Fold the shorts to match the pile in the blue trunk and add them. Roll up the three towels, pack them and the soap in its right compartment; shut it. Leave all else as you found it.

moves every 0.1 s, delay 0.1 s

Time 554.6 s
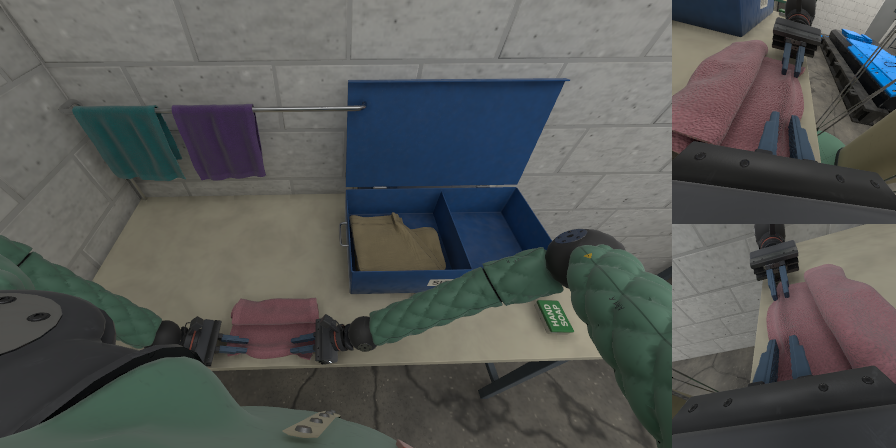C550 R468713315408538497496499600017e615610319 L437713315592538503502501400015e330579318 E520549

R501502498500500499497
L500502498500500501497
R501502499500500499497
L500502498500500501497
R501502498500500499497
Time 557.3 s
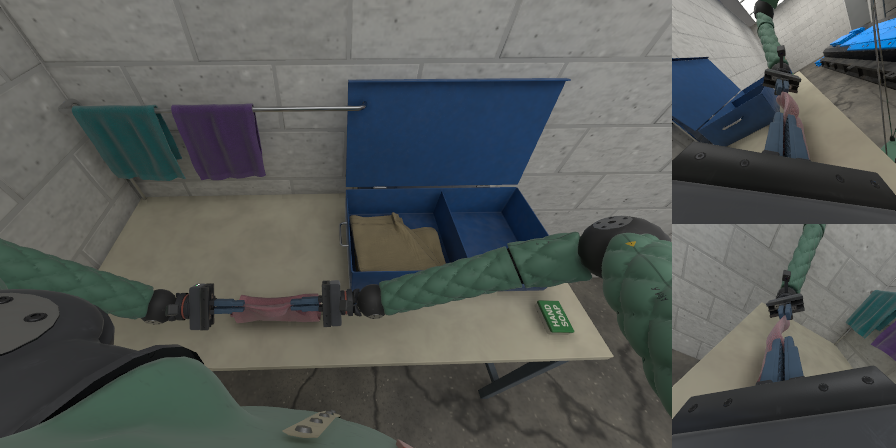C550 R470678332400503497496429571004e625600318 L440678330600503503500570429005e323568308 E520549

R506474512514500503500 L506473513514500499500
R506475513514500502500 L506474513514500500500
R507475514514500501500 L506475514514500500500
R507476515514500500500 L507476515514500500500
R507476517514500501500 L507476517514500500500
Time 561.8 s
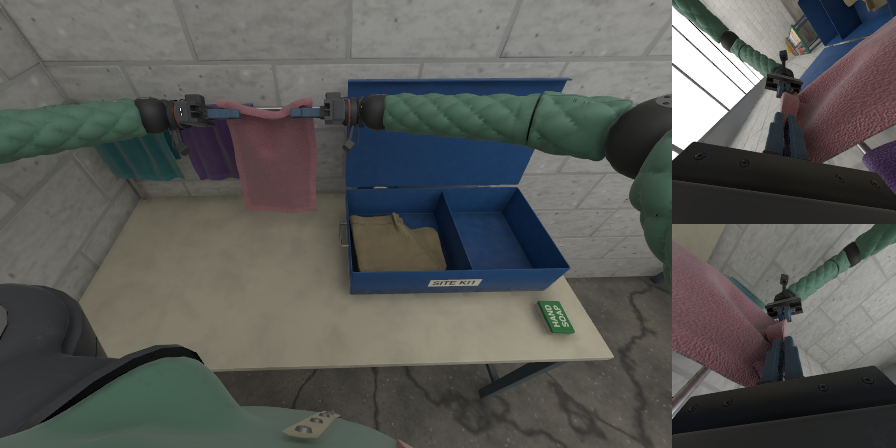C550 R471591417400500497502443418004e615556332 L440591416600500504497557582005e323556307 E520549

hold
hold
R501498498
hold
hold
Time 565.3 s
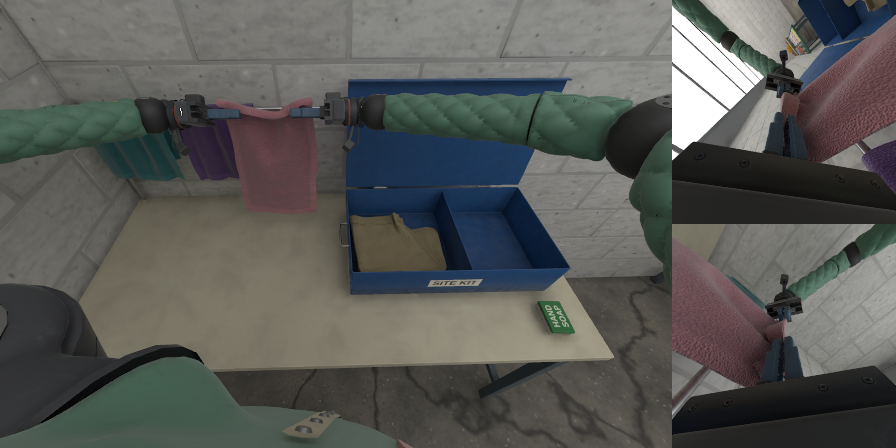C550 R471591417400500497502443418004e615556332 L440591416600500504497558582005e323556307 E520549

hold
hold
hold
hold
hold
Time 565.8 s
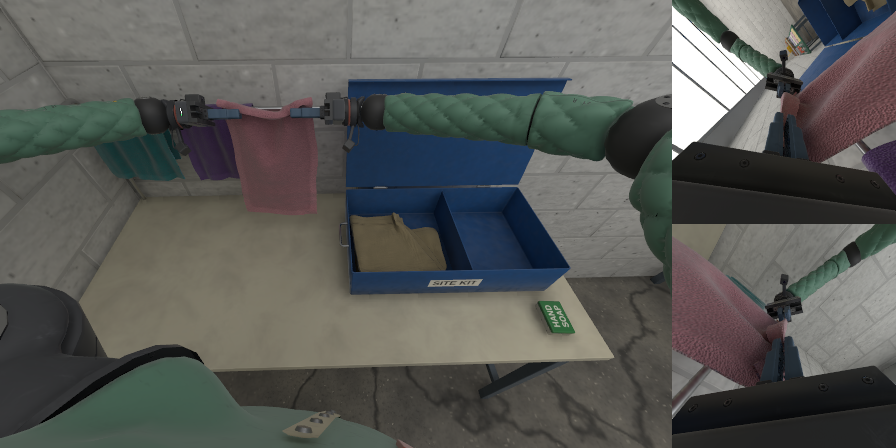C550 R471591417400500497502443418004e615556332 L440591416600500504497558582005e323556307 E520549

hold
hold
hold
hold
hold
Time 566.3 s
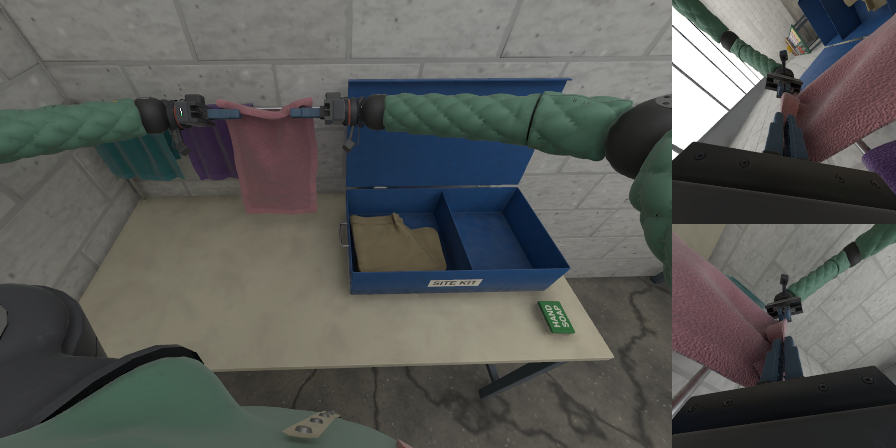C550 R471591417400500497502443418004e615556332 L440591416600500504497558582005e323556307 E520549

hold
hold
hold
hold
hold
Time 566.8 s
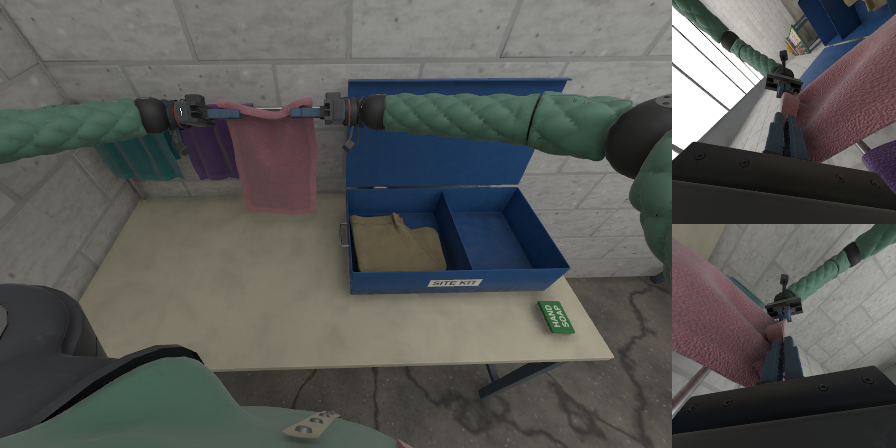C550 R471591417400500497502443418004e615556332 L440591416600500504497558582005e323556307 E520549

hold
hold
hold
hold
hold
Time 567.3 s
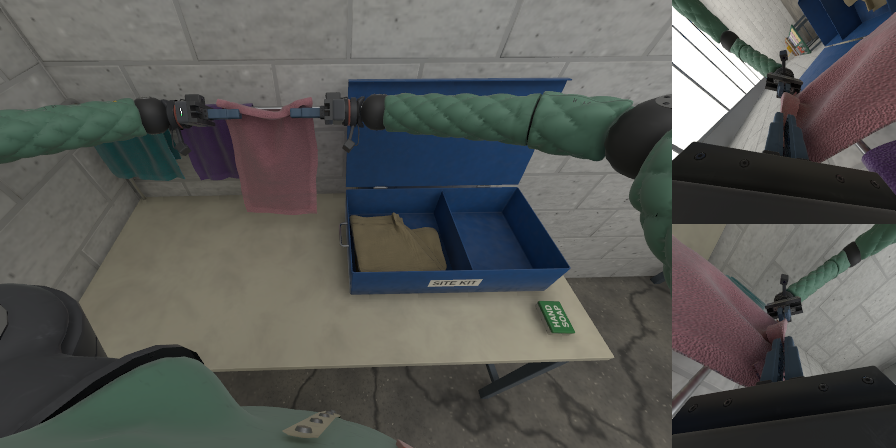C550 R471591417400500497502443418004e615556332 L440591416600500504497558582005e323556307 E520549

hold
hold
hold
R500510493504500500500 L500510494504501501500
R499522489507500500500 L499521489507501501500
R499528486508500501500 L498527486509500500500
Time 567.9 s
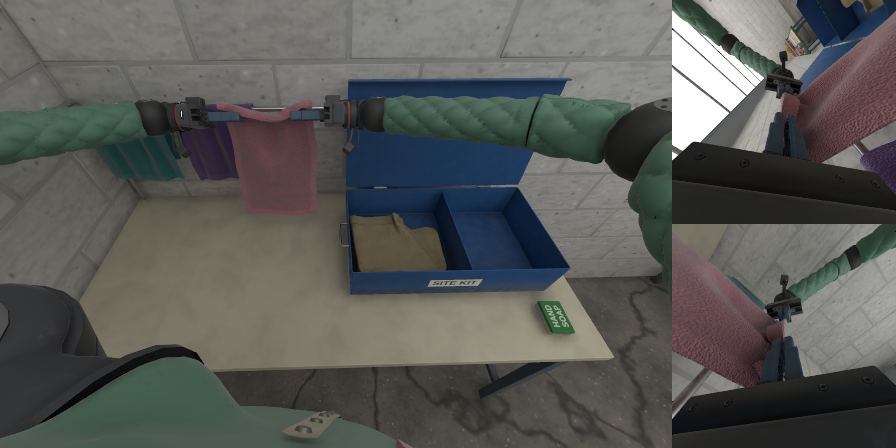C550 R471594416400500497502445416004e615557332 L440594415600500503497555584005e323556307 E520549

R500528486509500501500 L498527486509500500500
R500528486509500500500 L498528485509500500500
R499527485509500500500 L499527485509500501500
R498526485509499500500 L499526486509500501500
R498526485509499500500 L498527485509500501500
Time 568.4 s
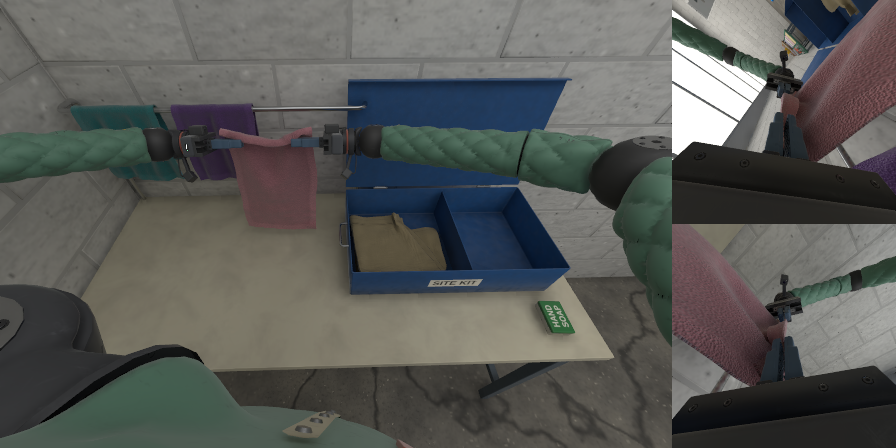C550 R470609409400500497503459409004e617570330 L439609408600500503497541591005e322557306 E520549

R499526485509500500500 L498527484509500500500
R499525484510500501500 L499525484510500500500
R500523483511500501500 L500523483510500501500
R500522481511500500500 L500521481511500501500
R501520479511500500500 L500520479511500501500
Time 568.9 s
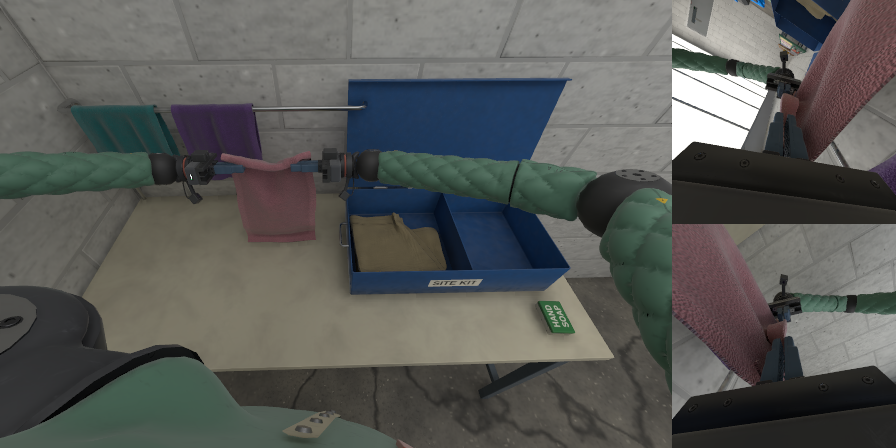C550 R470622402400500497503475403004e618583326 L438623401600500503497525597005e322558306 E520549

R500519478511500500500 L500519478512500500500
R500518478511500501500 L500518478512500500500
R500517478512500501500 L501517478512500501500
R501517477512500500500 L501516478511500501500
R501515476512500500500 L500515477512501501500
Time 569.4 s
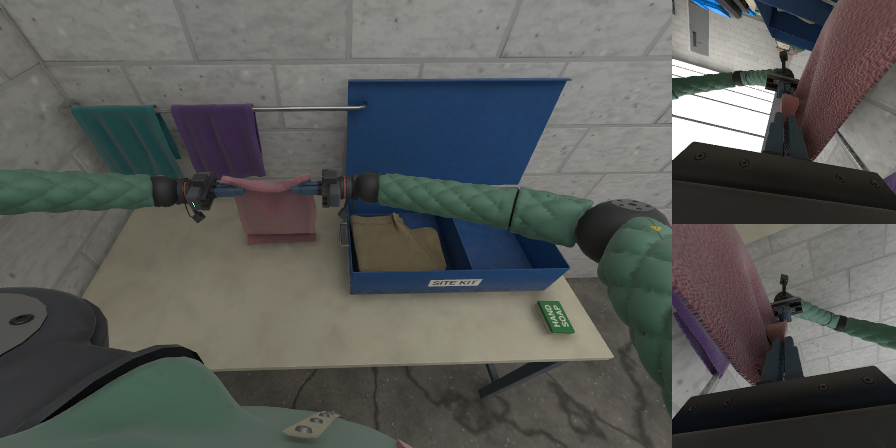C550 R469633392400500497503496400004e622595321 L438633390600500504496504600005e321559305 E520549

R501514477512500501500 L500514477512501500500
R501514477512500501500 L501515476512500500500
R501515477512500500500e500518492 L501515476512500501500
R500514476512500500500e500516492 L500514476512500501500
R501514476512500501500 L500514476512500500500
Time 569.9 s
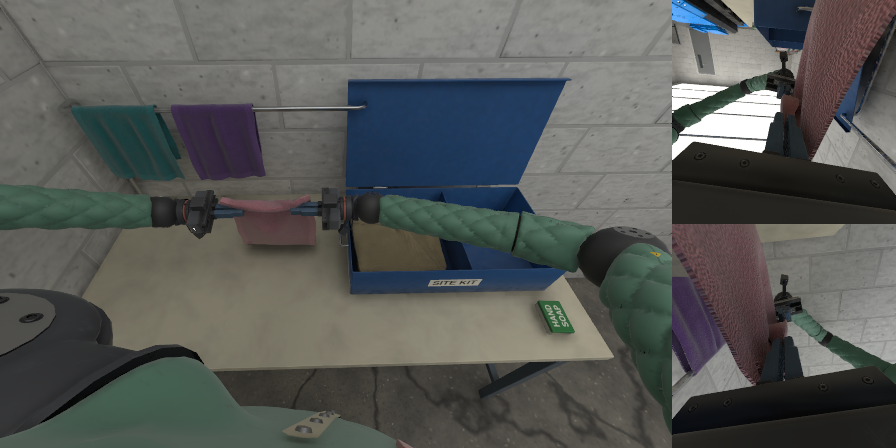C550 R469641380400500497503517401004e626605315 L438641379600500503497483598005e321558303 E520549

R501514476512500501500 L501514476511500500500
R500515475512500500500 L501515476512500501500
R499515475512500500500 L500514476512500501500
R500514476511500500500 L499514475511501501500
R499514475511500501500 L498514474511501500500
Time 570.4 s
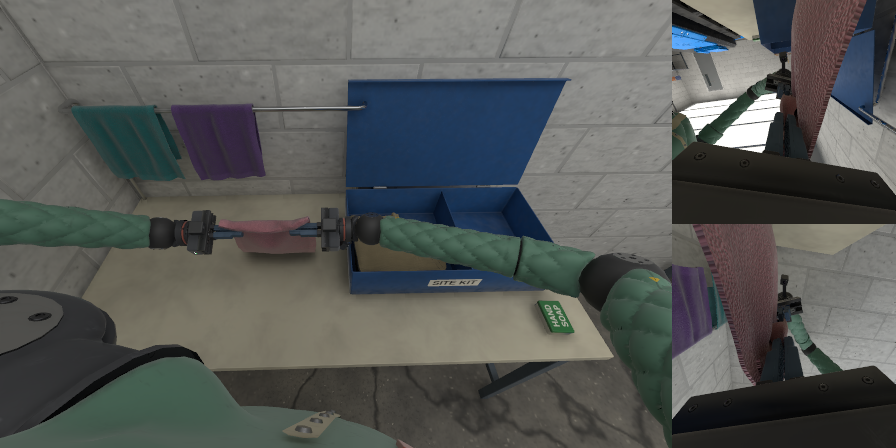C550 R469650369400500497503537407004e628614308 L438650367600500503497463593005e320559302 E520549

R499512474511499501500 L498513475512500500500
R498512474512500500500 L499512475512500500500
R499513474512500500500 L499512474511500501500
R499513475512500500500 L499513474511500501500
R499513475512500501500 L499513476512500501500
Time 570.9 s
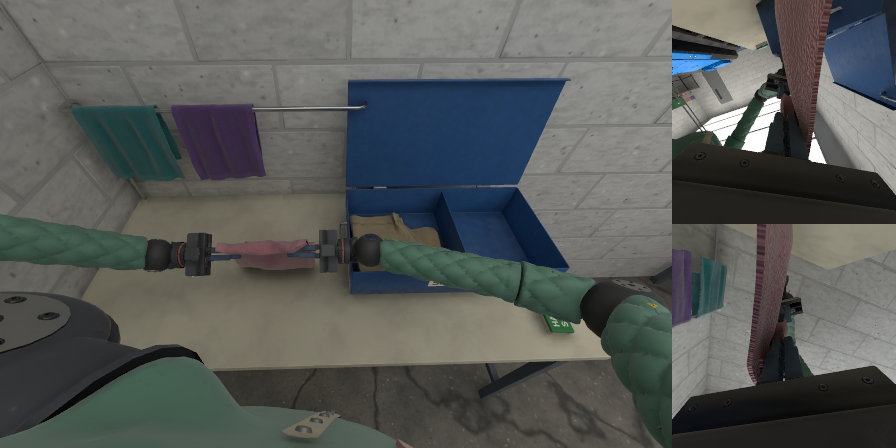C550 R468657356400500497502555417004e630624300 L437657355600500503497445584005e320559301 E520549

R499513476512500501500 L499513477513500500500
R500515478513500501500 L499514478513500500500
R501515480513500500500 L500515479513501501500
R501515482513500500500 L501515481514501501500
R501515482514500500500 L501516482515500501500
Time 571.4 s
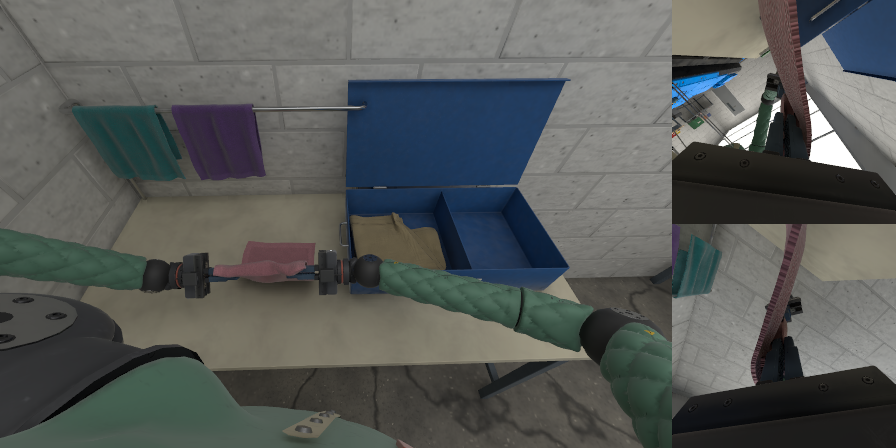C550 R468665345400500497502573431004e631634291 L436665344600500503498427569005e320561302 E520549

R501515483515500501500 L501516483514500500500
R501516483515500501500 L501516484514500500500
R501517484515500501500 L501516485515500501500
R501515486515500500500 L501515486515500501500
R501516487515500500500 L501516487516500501500e506511511
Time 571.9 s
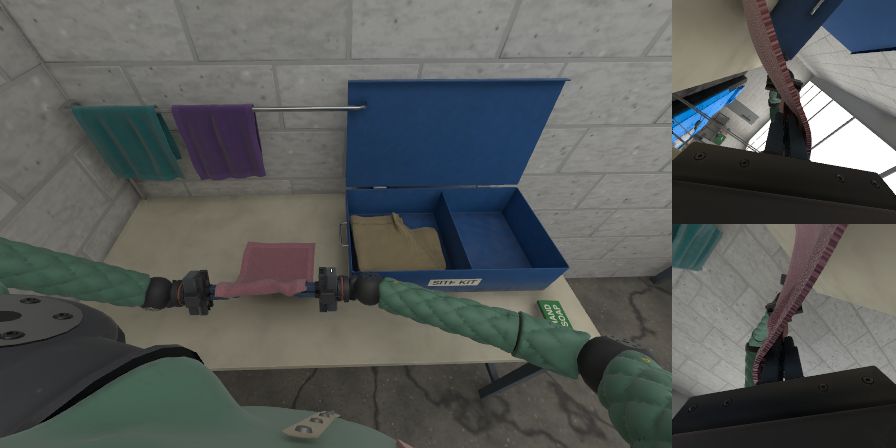C550 R468674338400500497501588452004e630643281 L436674337600500503499412548005e322566305 E520549

R501515488516500500500 L501516487516500501500
R501514489516500501500 L501514490517500501500
R501514490517500500500 L501514489517500501500
R501514490517500500500 L501513490517500501500
R501512492517500499500 L501513491516500502500
